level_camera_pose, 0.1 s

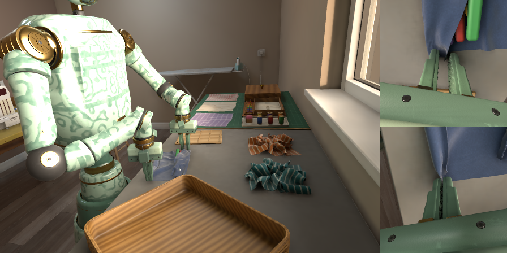R -180 435 758, 0 100 -1, 100 0 1, 2. L -57 437 997, 0 100 0, -96 0 26, 14. Base. Camera 454, -3 33 95, 100 8 0
R455609440500600499600500501002 L486609499500600500404500526014 B500500500

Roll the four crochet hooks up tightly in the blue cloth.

R455609440500600499600500501000 L486609499500600500403500525009
